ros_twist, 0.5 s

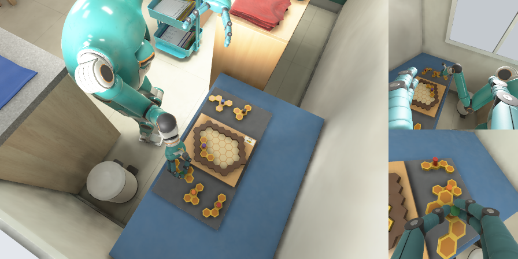R 410 -478 110, 34 -58 -74, -61 -73 30, 7, tips 0 -13 145, 12 10 145, -12 13 147. L 425 -72 460, -17 -94 -29, -98 11 19, 126, tips 0 75 145, 12 -74 147, -12 -74 147. Base. Camera 491 -636 1017, -7 36 -93, 98 19 0

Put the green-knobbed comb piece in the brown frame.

right_twist: {linear: {x: 0.063, y: 0.061, z: 0.000}, angular: {x: -0.01, y: 0.01, z: 0.73}}
right_gripper: {position: 0.000}
right_thumb: {thumb_x: 0.000, thumb_y: 0.000, thumb_z: 0.000}
right_index: {index_x: 0.000, index_y: 0.000, index_z: 0.000}
right_middle: {middle_x: 0.000, middle_y: 0.000, middle_z: 0.000}
left_twist: {linear: {x: 0.000, y: 0.000, z: 0.000}, angular: {x: 0.00, y: 0.00, z: 0.00}}
left_gripper: {position: 0.126}
left_thumb: {thumb_x: 0.000, thumb_y: 0.000, thumb_z: 0.000}
left_index: {index_x: 0.000, index_y: 0.000, index_z: 0.000}
left_middle: {middle_x: 0.000, middle_y: 0.000, middle_z: 0.000}
cmd_vel: {linear: {x: 0.000, y: 0.000}, angular: {z: 0.000}}
